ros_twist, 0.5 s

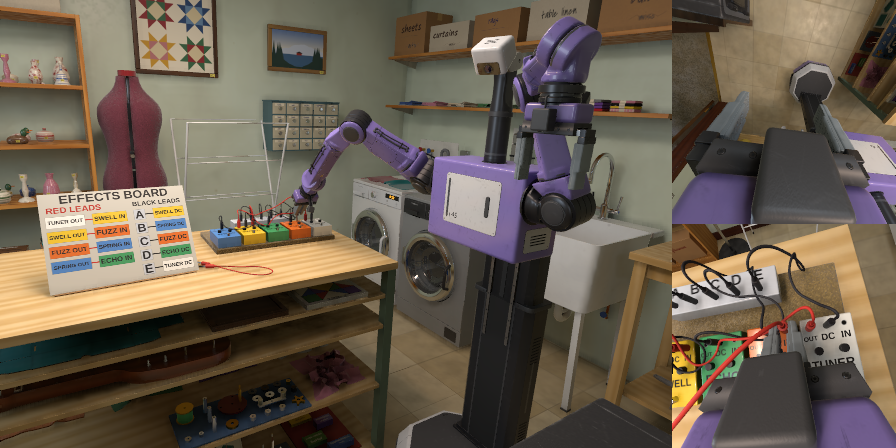R 286 -788 971, -1 -67 -74, -100 2 0, 13. L 383 394 1304, 0 0 -100, 0 -100 0, 94. Base. Camera 1085 863 1413, -50 -83 -26, -86 50 3

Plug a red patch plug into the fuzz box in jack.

right_twist: {linear: {x: 0.002, y: -0.001, z: -0.016}, angular: {x: 0.00, y: 0.00, z: -0.01}}
right_gripper: {position: 0.007}
left_twist: {linear: {x: 0.000, y: 0.000, z: 0.000}, angular: {x: 0.00, y: 0.00, z: 0.00}}
left_gripper: {position: 0.094}
cmd_vel: {linear: {x: 0.000, y: 0.000}, angular: {z: 0.000}}
